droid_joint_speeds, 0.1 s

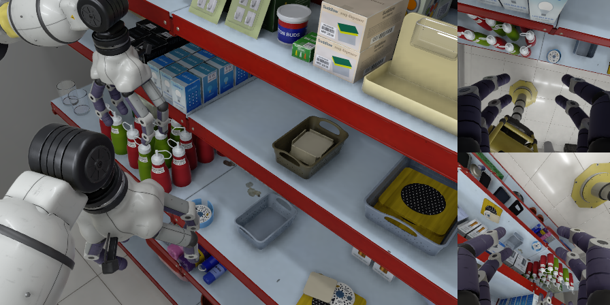R joints 151 29 -109 82 -45 91 67, 635 -168 1279, 24 20 -95, -95 27 -18, 125, tips 29 -80 235, 29 70 235, -29 70 235, -29 -71 235. L joints 155 22 -125 72 -39 105 -12, 635 262 1270, 5 4 -100, 64 -77 0, 126, tips 29 81 235, 29 -71 235, -29 -71 235, -29 71 235. Torso joints 408. Camera 651 -707 1992, 19 72 -67, 97 -26 0

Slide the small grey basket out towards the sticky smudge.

[-0.20, 0.30, 0.19, 0.39, -0.44, -0.41, -1.12, 0.48, 0.000, 0.029, 0.000, 0.000, -0.034, 0.000, 0.000, -0.034, 0.000, 0.000, 0.030, 0.000, -0.10, -0.14, -0.01, 0.10, -0.01, -0.24, 0.76, 0.47, 0.000, -0.030, 0.000, 0.000, 0.034, 0.000, 0.000, 0.034, 0.000, 0.000, -0.037, 0.000, -0.003]
